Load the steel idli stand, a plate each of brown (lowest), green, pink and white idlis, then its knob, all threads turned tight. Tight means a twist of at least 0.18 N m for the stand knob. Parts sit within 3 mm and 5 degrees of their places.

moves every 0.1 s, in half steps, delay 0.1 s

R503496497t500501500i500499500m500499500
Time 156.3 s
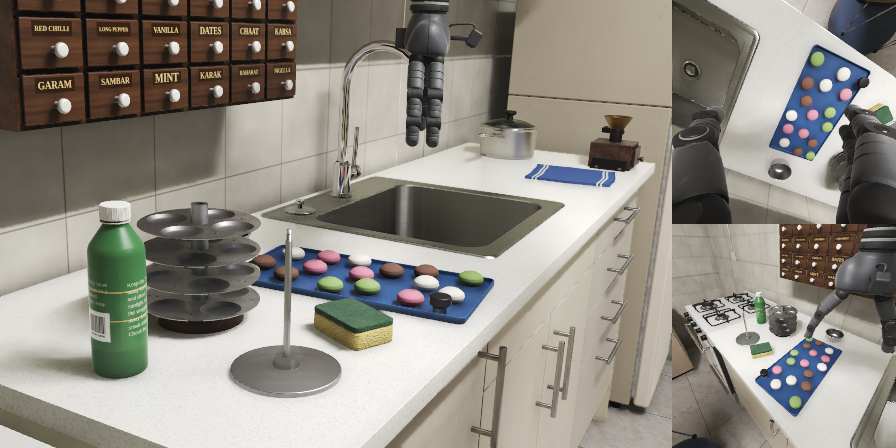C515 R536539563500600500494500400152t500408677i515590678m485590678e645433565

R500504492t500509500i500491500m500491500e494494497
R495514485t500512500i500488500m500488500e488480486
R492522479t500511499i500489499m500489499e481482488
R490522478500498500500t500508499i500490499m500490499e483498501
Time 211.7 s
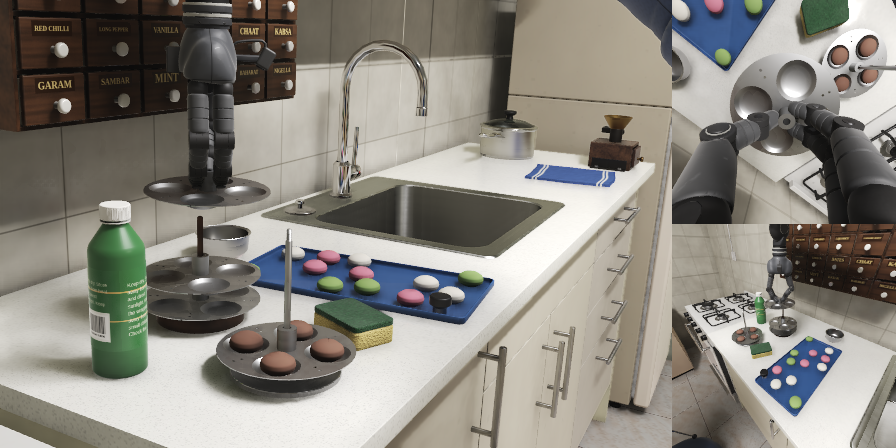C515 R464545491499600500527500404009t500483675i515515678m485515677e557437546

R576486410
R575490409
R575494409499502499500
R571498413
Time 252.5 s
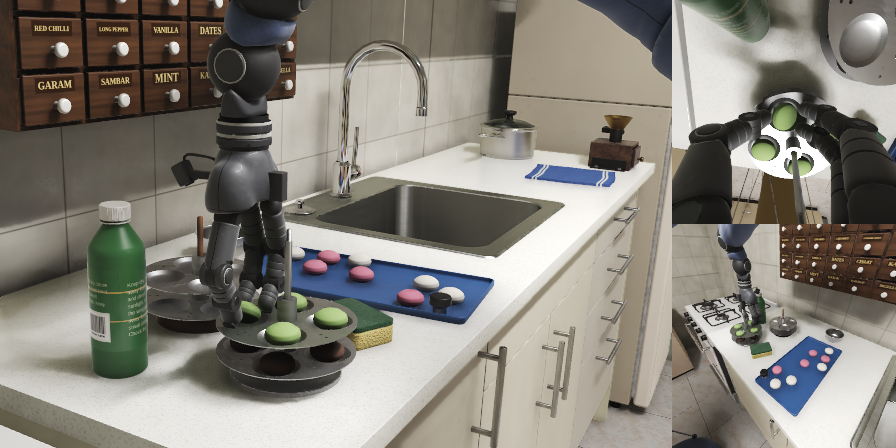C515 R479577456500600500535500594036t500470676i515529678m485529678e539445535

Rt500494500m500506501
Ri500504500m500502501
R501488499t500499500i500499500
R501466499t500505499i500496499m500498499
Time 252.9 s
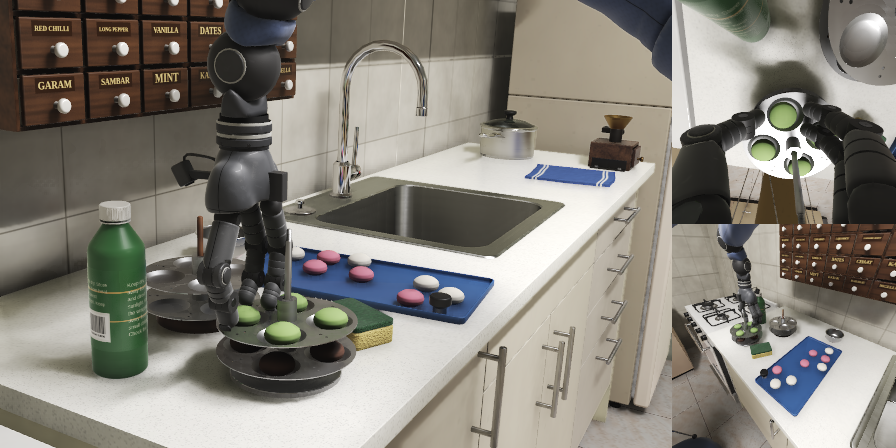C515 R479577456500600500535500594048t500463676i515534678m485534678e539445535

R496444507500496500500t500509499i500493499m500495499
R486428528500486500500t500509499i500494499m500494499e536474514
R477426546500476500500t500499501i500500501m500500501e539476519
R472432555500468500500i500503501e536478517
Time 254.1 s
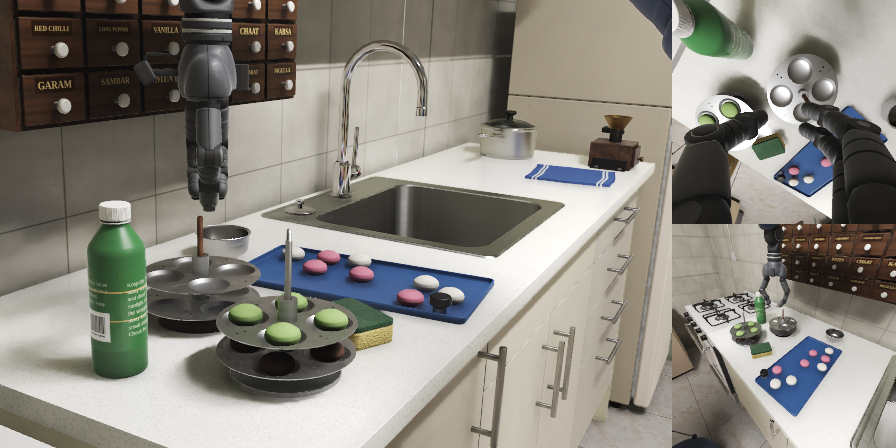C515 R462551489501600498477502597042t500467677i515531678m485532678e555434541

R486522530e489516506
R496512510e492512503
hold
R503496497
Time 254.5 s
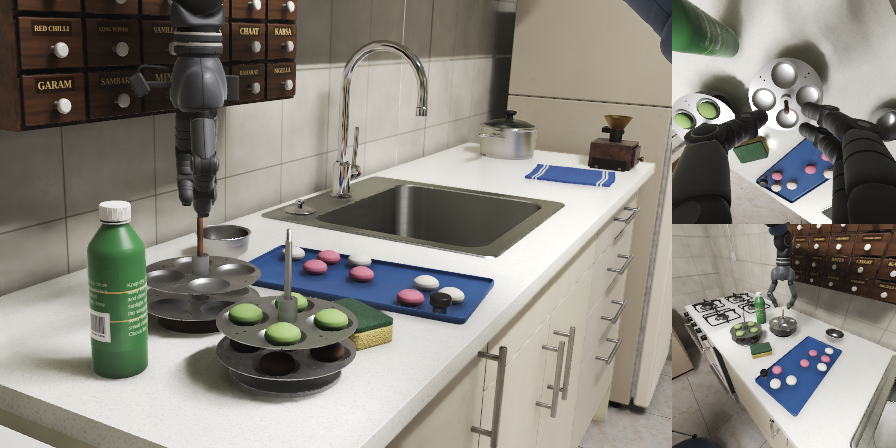C515 R459555495500600499472501596042t500467677i515532678m485532678e555436542

hold
R501506499t500505500i500495500m500495500
R503526497
R503550497t500505500i500495500m500494500
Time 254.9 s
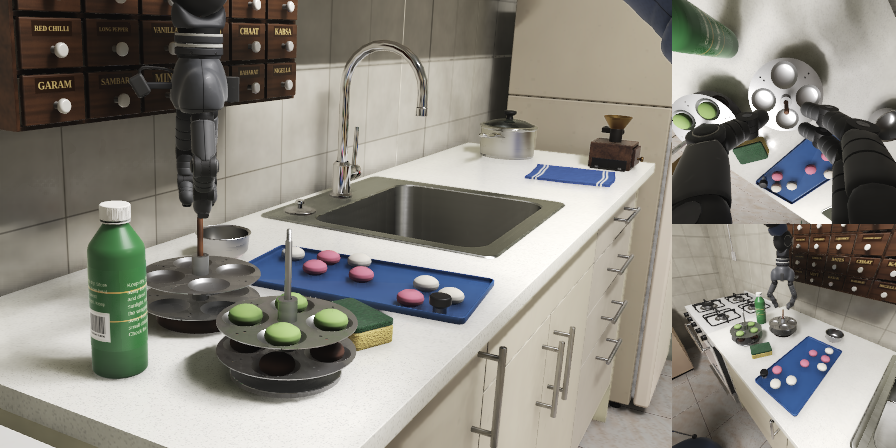C515 R459556495500600499472501596038t500470677i515529678m485530678e555436542

R503570497t500501500i500499500m500499500e472540510
R501572499t500503499i500498499m500497499e471542511
R501560499t500502500i500498500m500497500e476536508
R503540497t500502500i500499500m500498500e482528505
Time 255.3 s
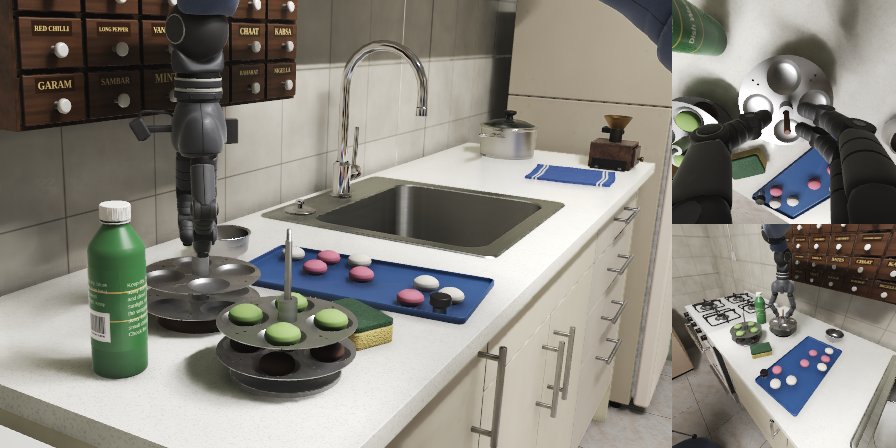C515 R459571495501600499473501596030t500473676i515526678m485526678e550442543

R504524496501500501500t500504499i500497499m500497499e487522505
R503514497t500501500i500500501m500499500
Rt500502500i500498500m500497500
Rt500499500i500501500m500501500
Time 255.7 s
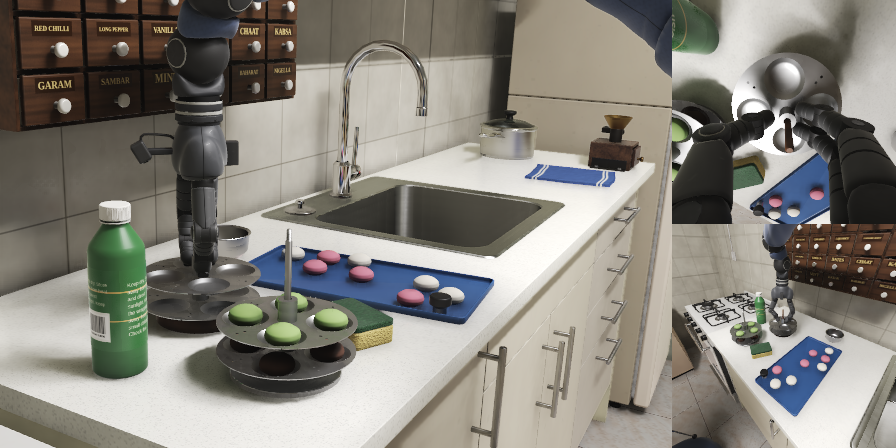C515 R459576495500600500472500596026t500476676i515525678m485523678e548445544

Rt500499500i500499500m500501500
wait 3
R503496497
hold
hold
Rt500502500i500497500m500497500
Rt500504500i500495500m500496500
Rm500496500
Rt500504500i500495500m500496500
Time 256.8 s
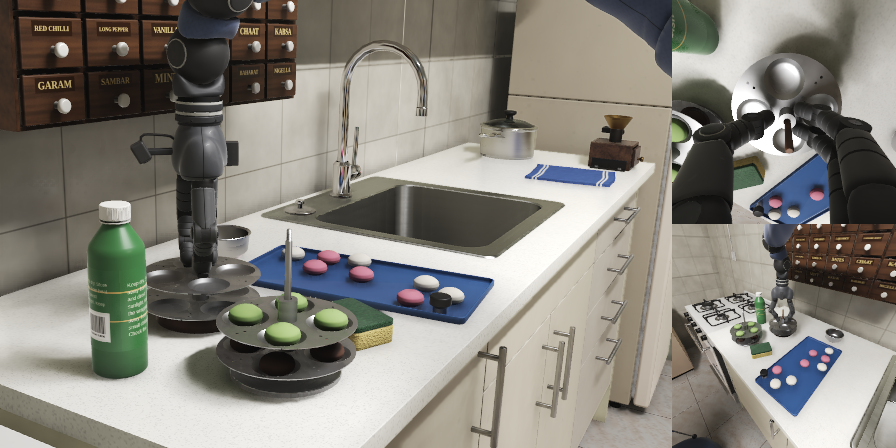C515 R459576495500600500472500596022t500477676i515521678m485521678e548445544

Rt500504500i500495500m500496500
Ri500495500m500496500
R501496496t500504501i500501500m500495500
Rt500501500i500498499m500499500
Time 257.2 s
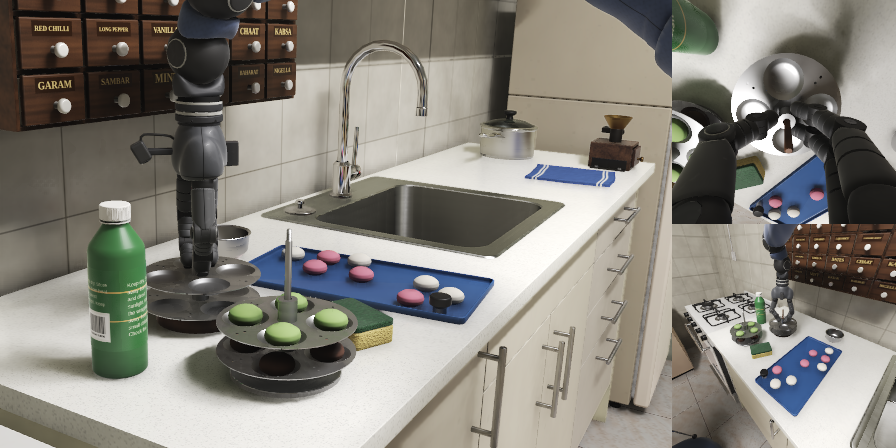C515 R459576495500600500472500596014t500481676i515517679m485517678e548445544

Rt500506497i500493497m500495498
Rt500508496i500490497m500493497
R503494497
R503476497t500508497i500491497m500492497
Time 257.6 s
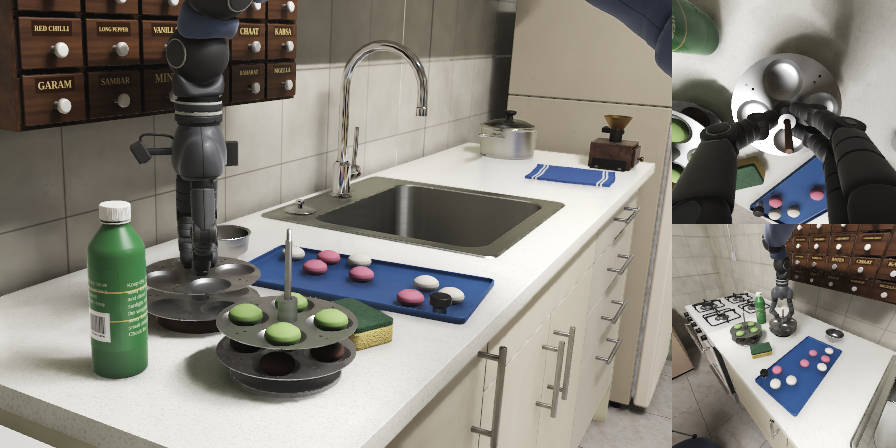C515 R459576494500600500472500596011t500483676i515516678m485516678e548445544

R503452497
R503424497t500510496i500490497m500492497
R504402498t500511495i500489496m500491496e524464492
R504390496t500513495i500489496m500490496e526460489
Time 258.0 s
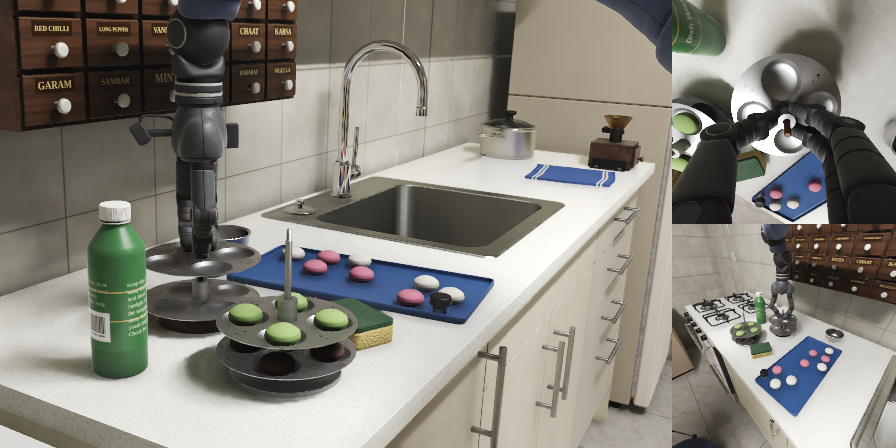C515 R459568494500600500472500596010t500483676i515515678m485516678e551441543

R508390491500502500500e526458486
R525412469501514499500e522466488
R543438447501526499500
R553464435501532499500
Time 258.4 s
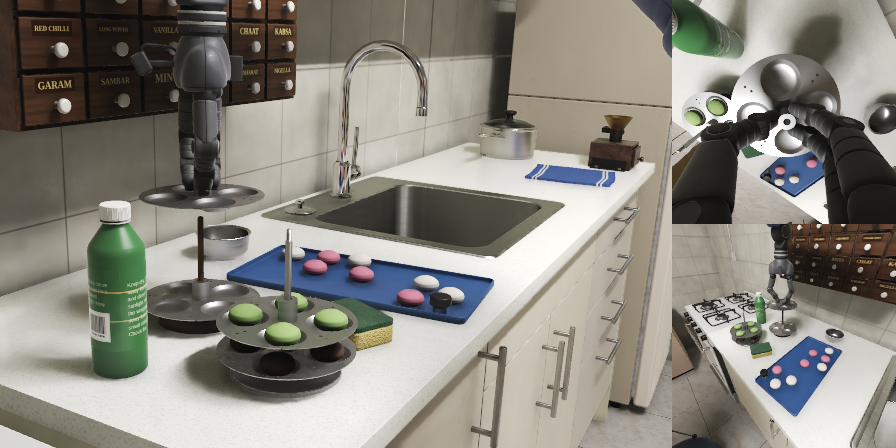C515 R461547492499600500476500597009t500484676i515515678m485515677e557432541

R553476432499536499500
R555486434499538499500
R555490434499538499500
R556492432501536499500e497504500
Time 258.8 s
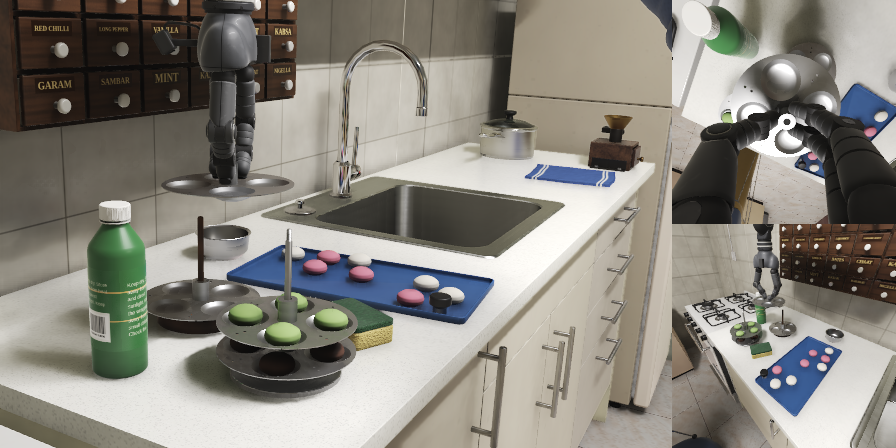C515 R472542479500600500501500600009t500484676i515515678m485515677e560429541

R556492429500536500500e493506499
R556496429499536499500
R556498429499532499500
R549504440499522499500
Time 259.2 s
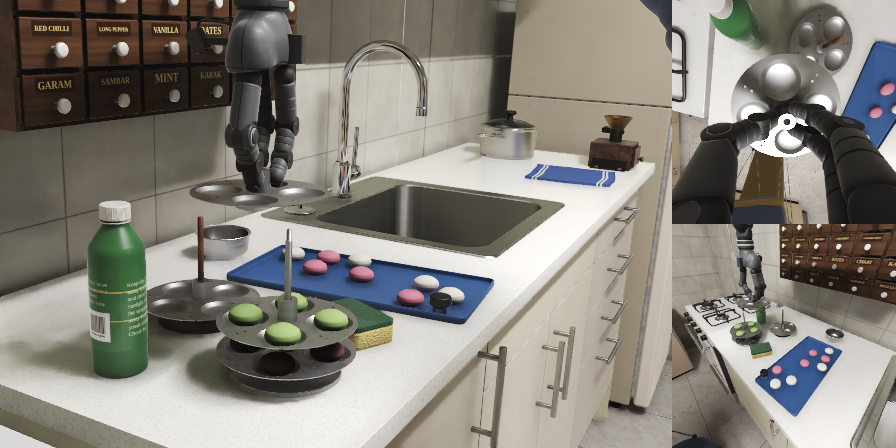C515 R483541465499600500527500596009t500484676i515515678m485515677e560428540

R539506451499510499500
R523506472
hold
hold
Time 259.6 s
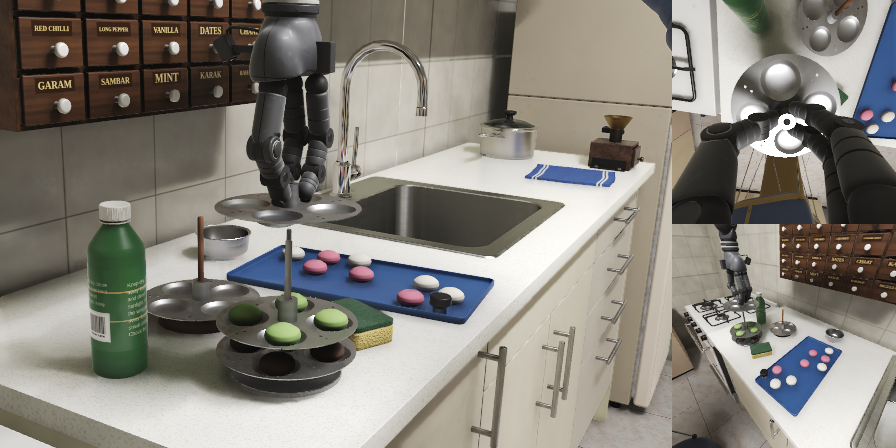C515 R491542455500600500537500593009t500484676i515515678m485515677e559427537

hold
R503504497503500500500
R503510497504500501500
R503516497504500501500
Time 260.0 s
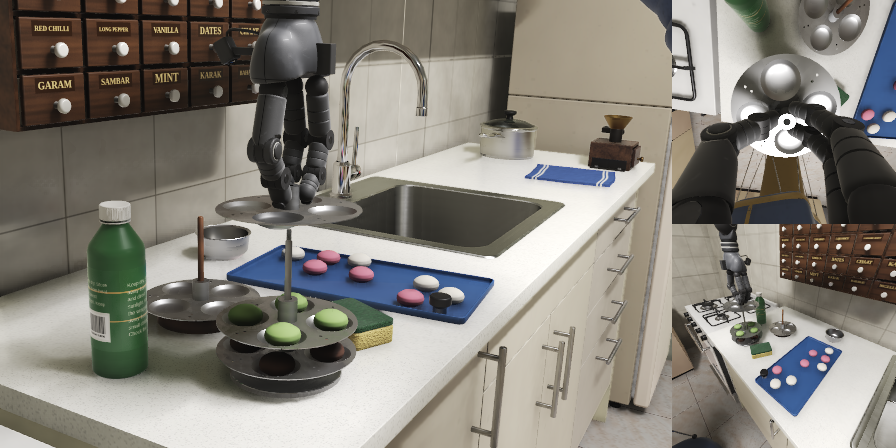C515 R491543455500600500537500593009t500484676i515515678m485515677e558427537

R503516497503500503500e489514503
R503516497
R503516497
R503516497
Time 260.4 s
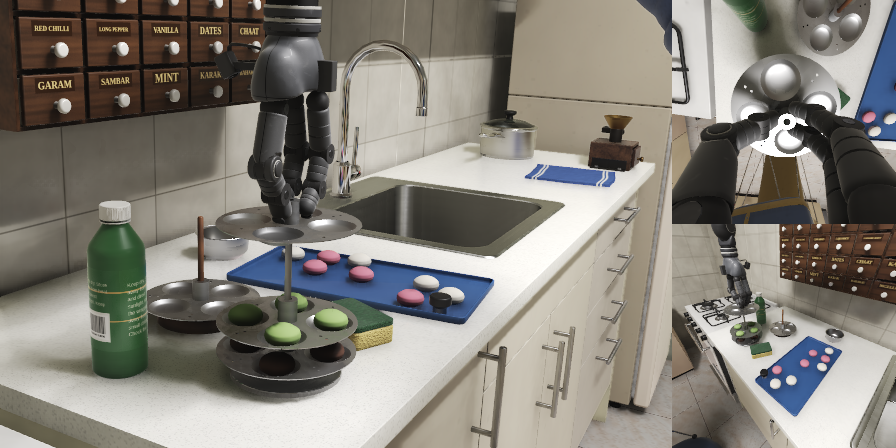C515 R491547455499600502537498593009t500484676i515515678m485515677e556428536

R503512497
R503506497
hold
hold
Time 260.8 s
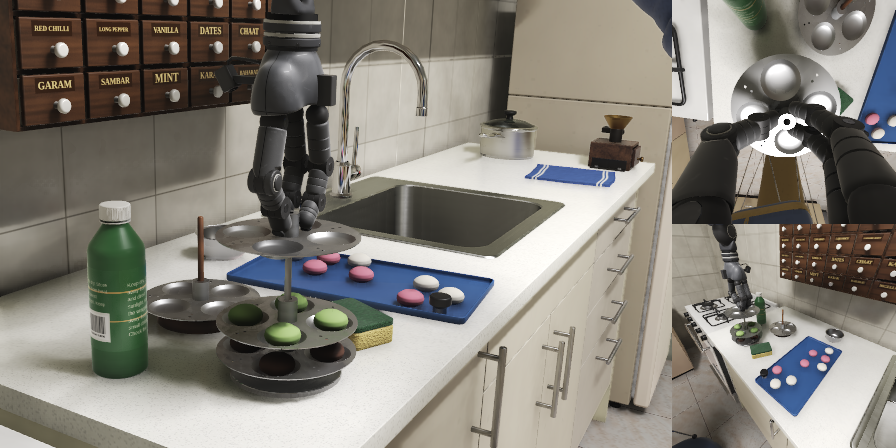C515 R491551455499600502537498593009t500484676i515515678m485515677e554430536

hold
R501514499
R501532499
R503548497e475530507
